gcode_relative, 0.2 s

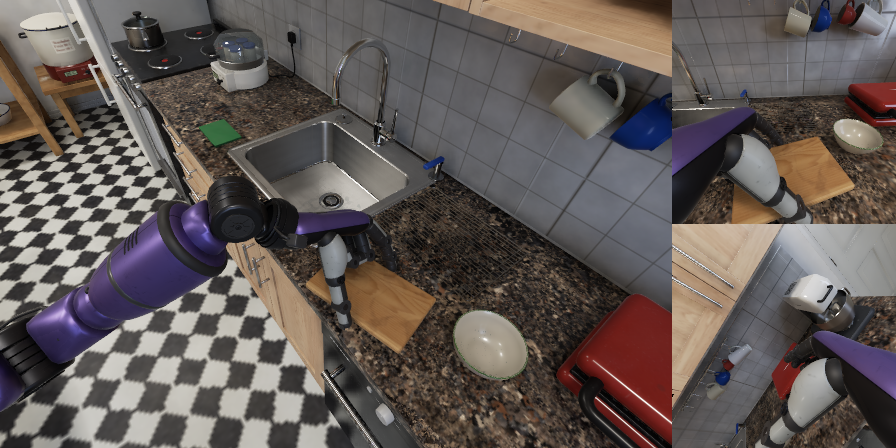R 706 -134 356, 52 84 -12, 78 -53 -32, 168, tips 26 -19 216, 37 182 218, 7 183 219, -22 184 213, -49 181 180. L 782 434 67, 16 -52 -84, -97 -26 -2, 105, tips 26 12 218, 26 -159 219, 11 -79 109, -17 -75 98, -39 -73 89. Camera 470 155 693, 42 54 -73, 80 -60 1

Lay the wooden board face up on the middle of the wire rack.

T1 G91 G1 X-0.1 Y0.1 Z0.0
T2 G91 G1 X43.0 Y3.9 Z5.4 A0.0 B0.0 C0.0 S89.6
